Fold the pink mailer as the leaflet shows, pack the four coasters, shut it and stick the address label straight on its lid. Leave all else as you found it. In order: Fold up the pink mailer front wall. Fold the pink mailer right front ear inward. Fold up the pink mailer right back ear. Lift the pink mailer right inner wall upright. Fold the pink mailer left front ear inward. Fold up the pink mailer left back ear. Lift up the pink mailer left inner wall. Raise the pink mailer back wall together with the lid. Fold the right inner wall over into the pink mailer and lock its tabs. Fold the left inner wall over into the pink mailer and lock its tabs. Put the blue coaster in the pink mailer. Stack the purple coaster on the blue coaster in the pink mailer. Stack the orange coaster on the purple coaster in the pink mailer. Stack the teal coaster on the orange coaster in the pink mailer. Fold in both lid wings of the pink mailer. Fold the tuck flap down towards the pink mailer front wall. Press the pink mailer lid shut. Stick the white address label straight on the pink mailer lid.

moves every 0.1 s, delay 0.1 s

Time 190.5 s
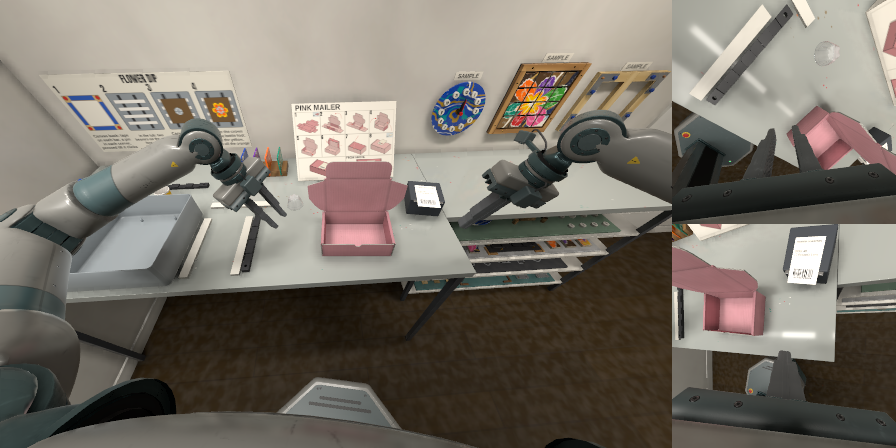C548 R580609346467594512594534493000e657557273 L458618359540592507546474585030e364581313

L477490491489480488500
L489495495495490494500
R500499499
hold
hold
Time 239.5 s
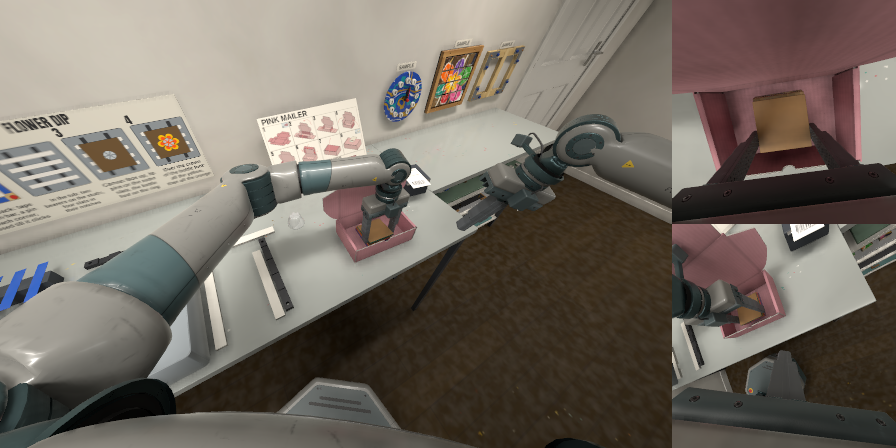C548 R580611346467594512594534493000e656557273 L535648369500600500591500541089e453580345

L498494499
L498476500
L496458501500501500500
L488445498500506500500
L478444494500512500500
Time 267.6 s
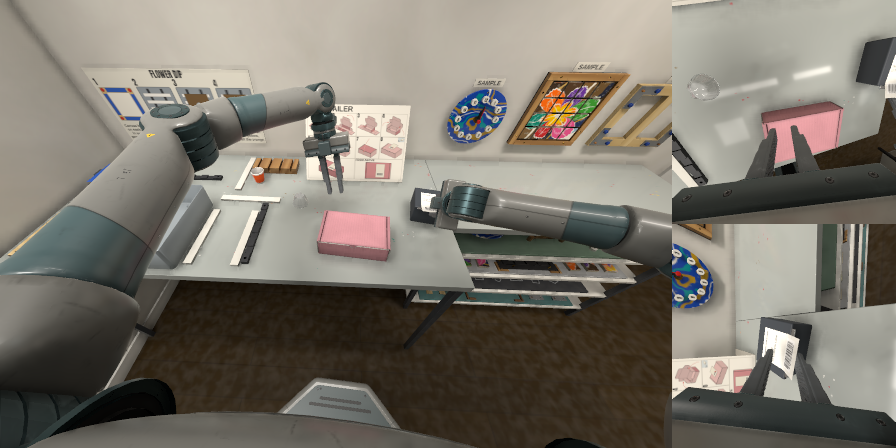C548 R582632386517571568483571431040e641570295 L500621392517595474598480491026e429552349

R500498501
hold
hold
hold
R500493499
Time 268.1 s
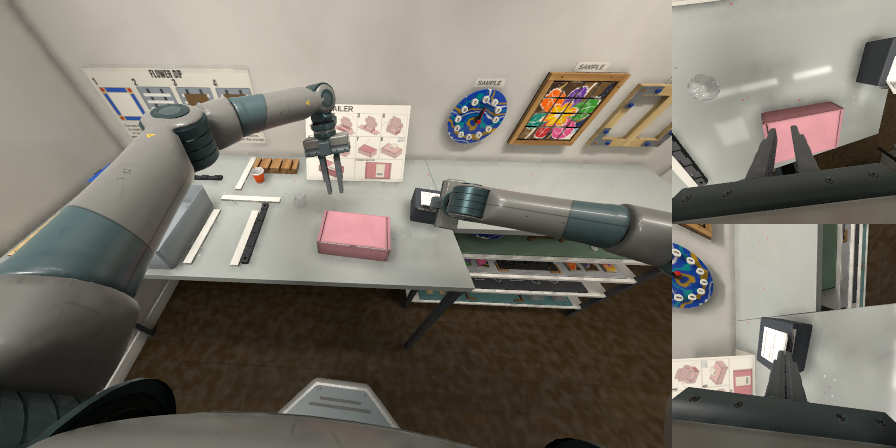C548 R582633386517571568483570431000e641570295 L500621392517595474598480491026e429552348

R500486501
R500475502
R500464503
R499453501e501475503
R496445498e500470504
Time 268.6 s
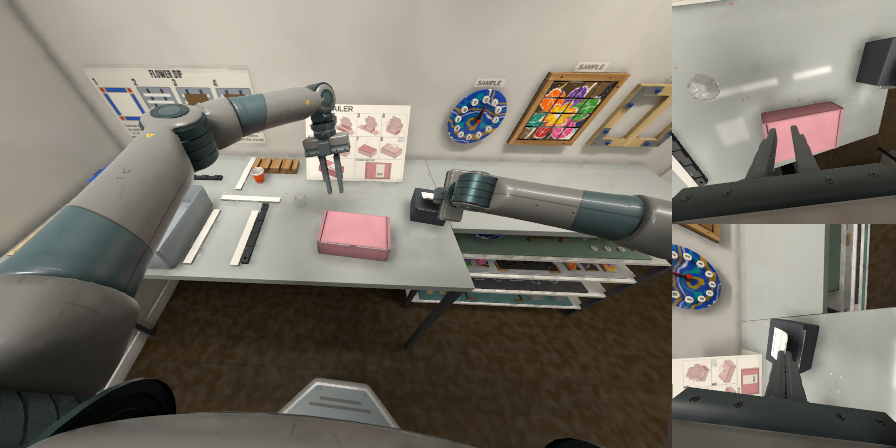C548 R583624387517571568483570431000e642566295 L500621392517595474598480491026e429552349

R483450492
R462465485500499500500
R443483480500497500500
R433495478
R429502477500497499500e455504542
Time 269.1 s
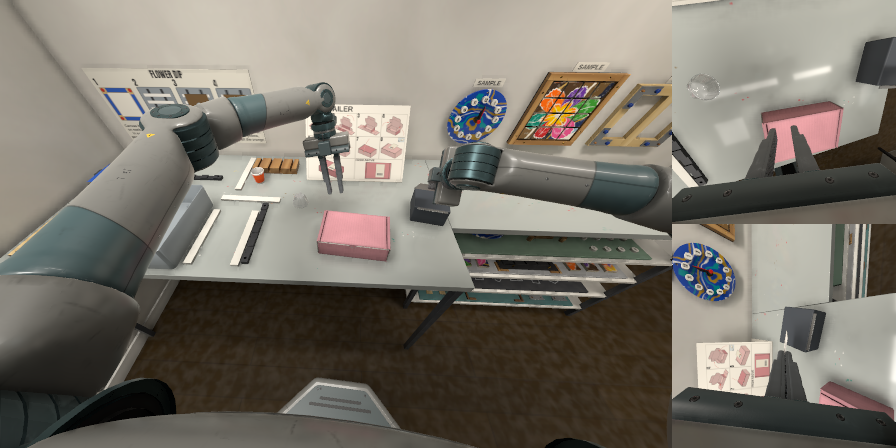C548 R569608383515571569484570431000e638557301 L500621392517595474598480491026e429552349

R428504476500497500500e449506542
R428505475500497500500e447507540
R428505475500497500500e441508539
R428505475500497500500e437503537 Le504498500
R428505476500497500500e433484535
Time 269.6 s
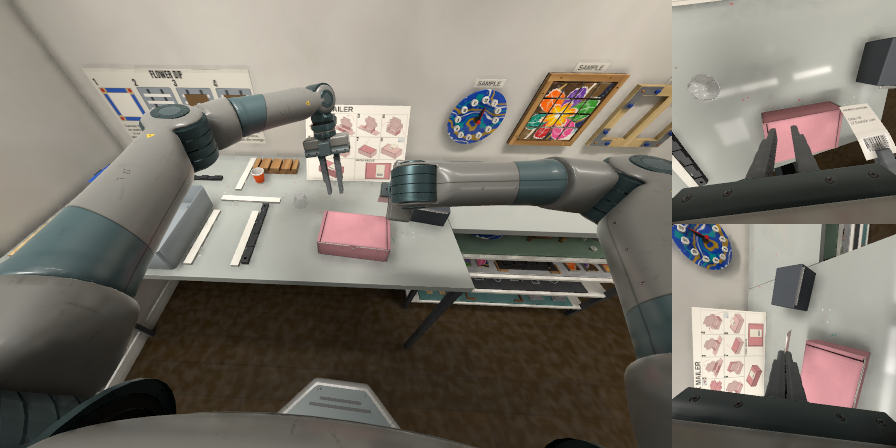C548 R538610373513571570487571430000e616559319 L500621392517595474598480491026e429552349

R441503480500497500500e443472527
R466502487e465477515
R487501494
hold
hold
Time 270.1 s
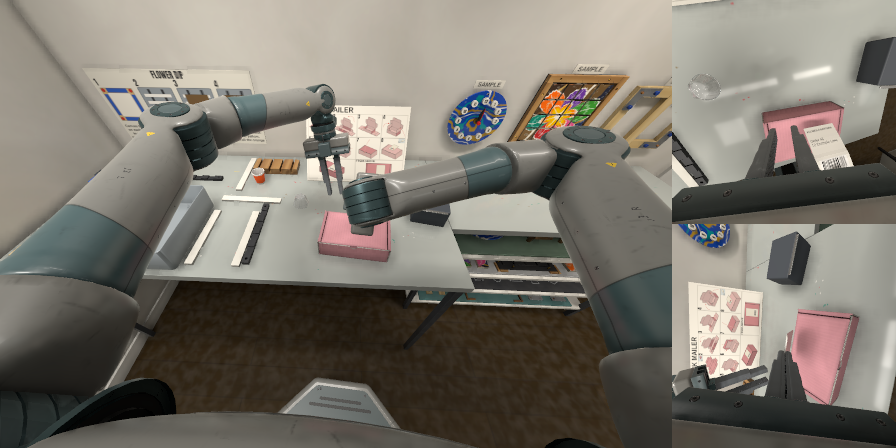C548 R520612367511571570490571430000e596553329 L500622392517595474598480491026e430551349

R501499499
hold
R500500499
R501510500
R502521501
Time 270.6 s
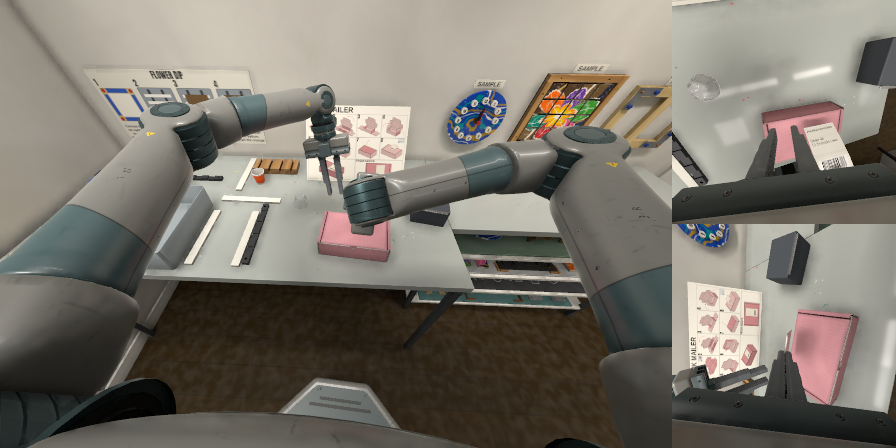C548 R520612367511571570489571430000e596553329 L500622392517595474598480491026e429551349

R502524501
R501520499
R500514494503500500500
R498512488506500500500e491506502 L502500497
R497514484508500499500e484500505 L513506490501501503500
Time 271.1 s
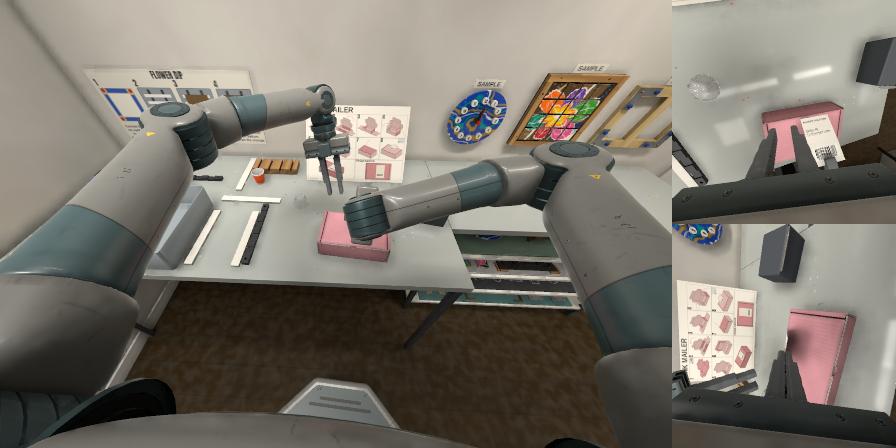C548 R520622366511570571489572431000e596559329 L500622392517595474598480491026e429551348

R497516483508500499500e480494507 L525514483501502506500
R498520484507500499500e476495507 L535519477502503509500
R499521487506500499500e477498506 L538520476502503510500
R499522489506500499500e477500506 L539519476502503510500
R499522491505500499500e482508504 L536520476501503509500
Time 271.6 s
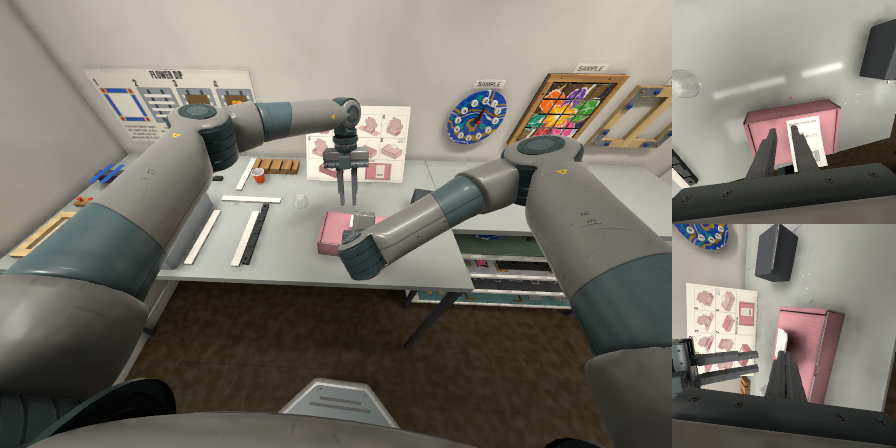C548 R519630360512561579491579440000e587559332 L512629385506597475599491488026e439553349

R500515494e490507502 L528524480501502507500
L518525486501501505500
R500501499 L508523492
L503516496
hold
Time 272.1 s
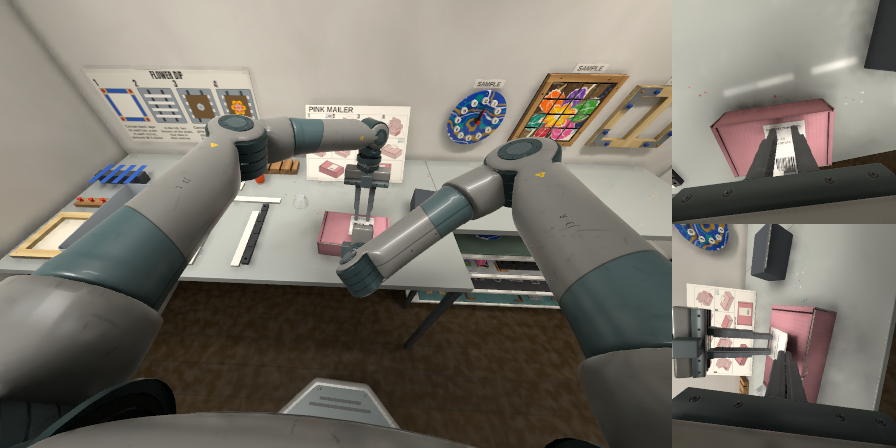C548 R519635359512558581491582443000e582560333 L522639378497597476599500486026e453556348

L500505498
hold
hold
R498496492501500500514e491493502
R497493483e482485504
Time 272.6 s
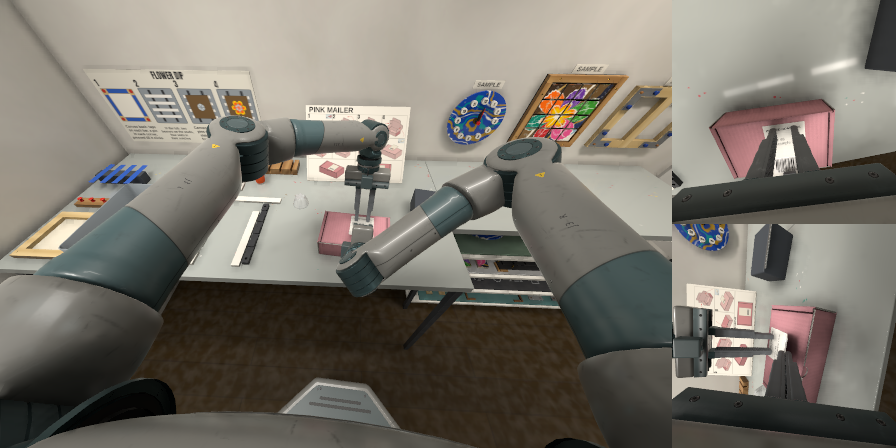C548 R519635359512558581491582443000e582560333 L522639379497597477599500486026e454557349

R495497468499500500500e470480506
R494505463497500501500e463482505
R496524468495500501500e466495503
R498538480495501500500e478513502 L500505496
R501541495495501500500e493519500 L498505486
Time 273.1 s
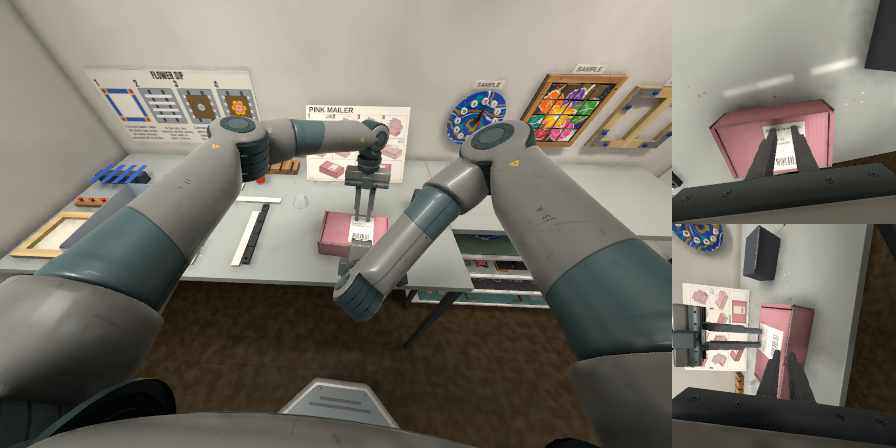C548 R517639347511560579491580441014e570555336 L522639379497597477599500486026e454557349

R501534506 L496505473
R502519508 L495506463
L494506459
L493506458498501500500
L493506458
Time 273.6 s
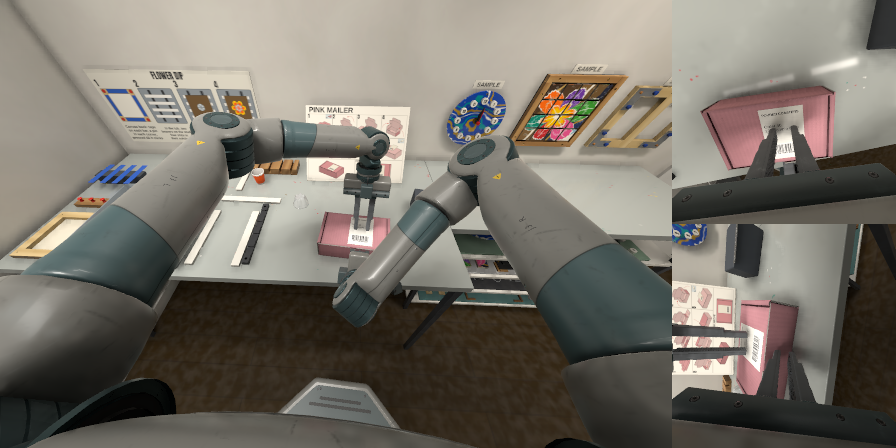C548 R517649348512562577490578439014e567561335 L521640368497598479599500486026e447556349

L493506458
L494506461
L496505471
L497505482
hold
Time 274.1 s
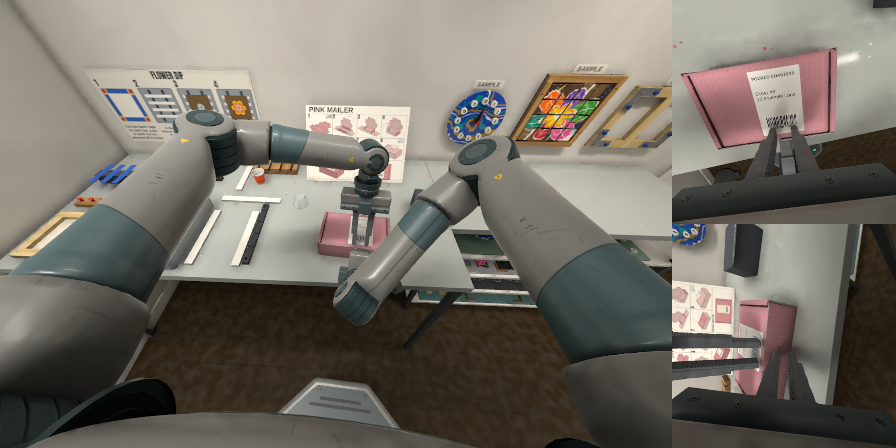C548 R517649348512562577490578438014e568561335 L518640354497598479599500485026e440555350

R500500501
hold
R503498499499499500518 L499503497498500500534
R517491491494499500500 L499498497
R534480485489498500500 L498489499
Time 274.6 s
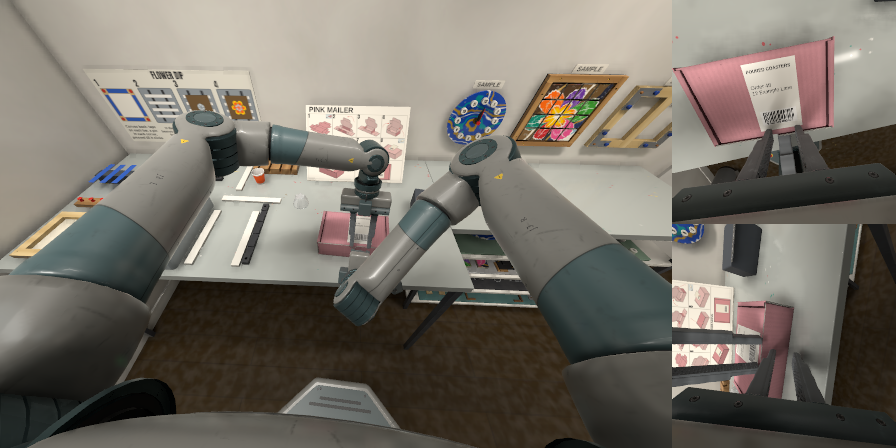C548 R518649348511563577491577437032e568561335 L519640353497597477599500485055e440555349

R544469486485494500500e567443487 L494469504500499499500e491481500
R546462493483491499500 L487451508502499497500e481469499
R545457500482489499500e588428463 L470450509504499494500
R544455503482489498500e597445451 L452459508506499492500
R543455505482489498500e593456443 L440468507507499490500
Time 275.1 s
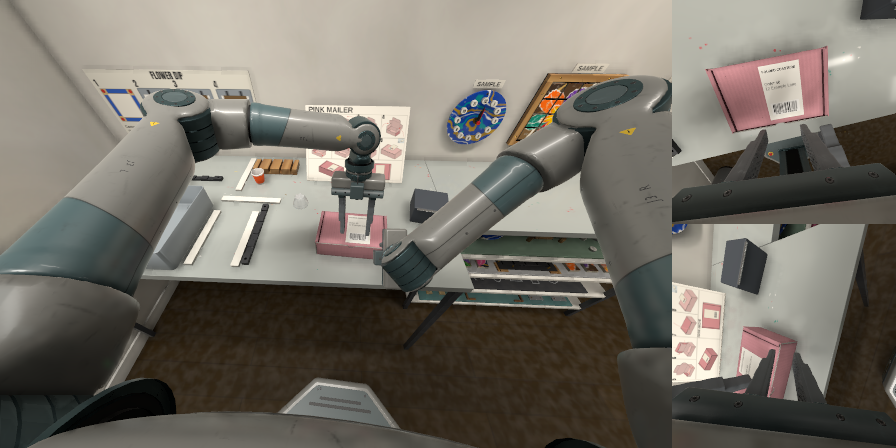C548 R537635345505579560499561420032e595537328 L511626356501598479599496486060e432546349

R543455506482488498500 L437471507507499490500
R544455506482488498500 L437471506507499490500
R541456505484489499500e550469445 L437471506507499490500
R527469503489492500500e533488464 L437471506508499490500
R513485500494496500500e516500484 L441473506507499491500
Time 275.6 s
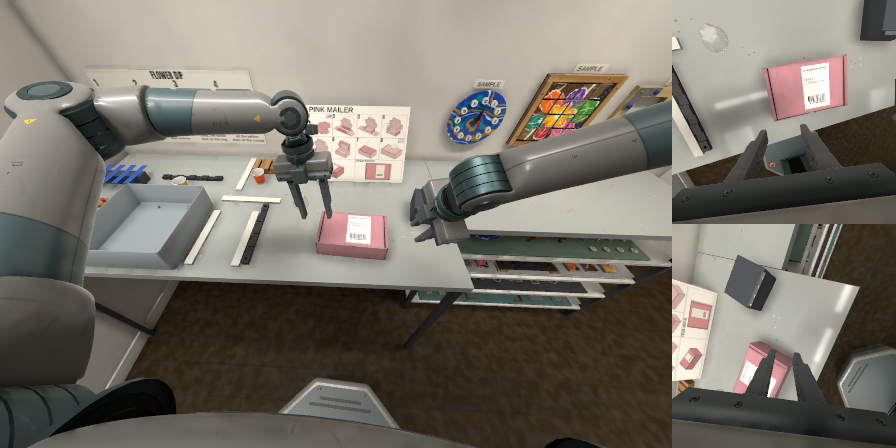C548 R556616347499592538515538409032e628517302 L484613359517598491597482486060e396541339

Re503502498 L459482504505499494500
L479491502502500497500
R501500500
hold
hold
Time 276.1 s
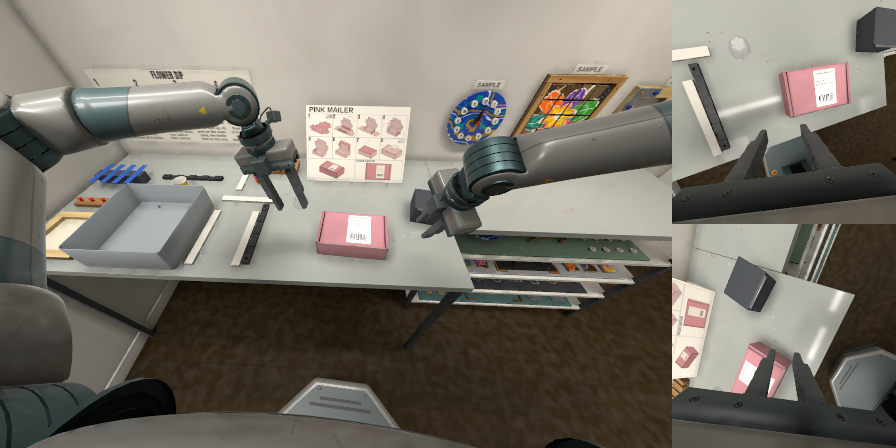C548 R558614348498594535517535408032e633517298 L471607361524597497596475485060e377540328

hold
hold
hold
hold
hold
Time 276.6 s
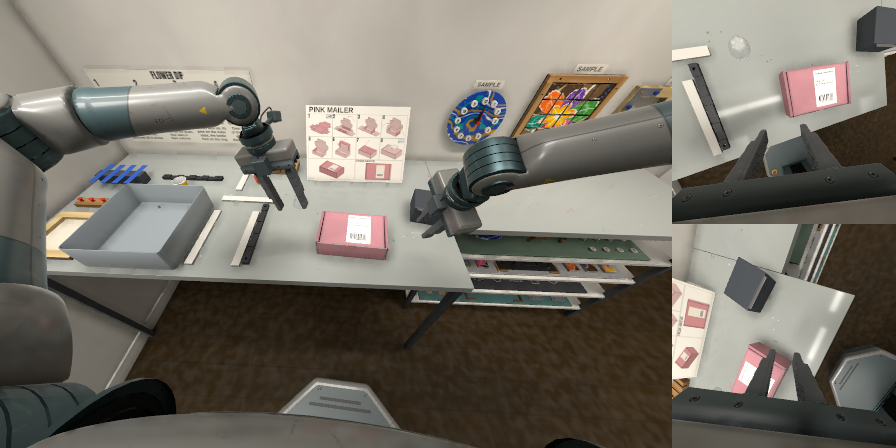C548 R558614348498594535517535408032e633517298 L471607361524597497596476485060e378540328

hold
hold
hold
hold
hold
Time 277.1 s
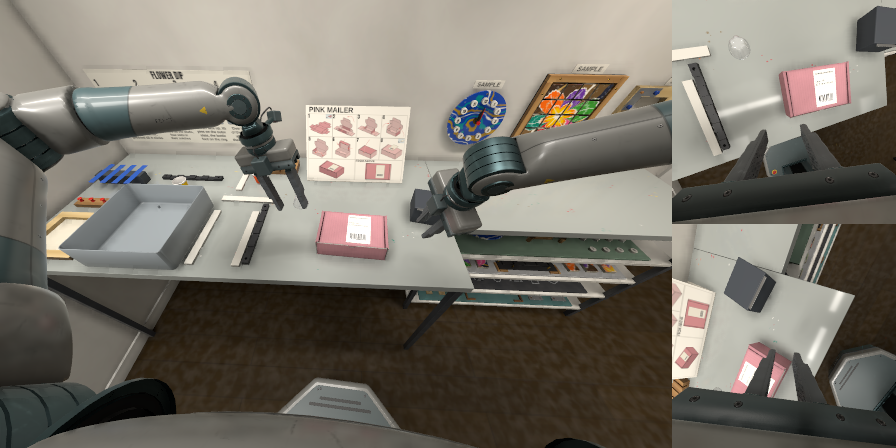C548 R558614348498594535517535408032e633517298 L471607361524597496596476485060e377540328

done
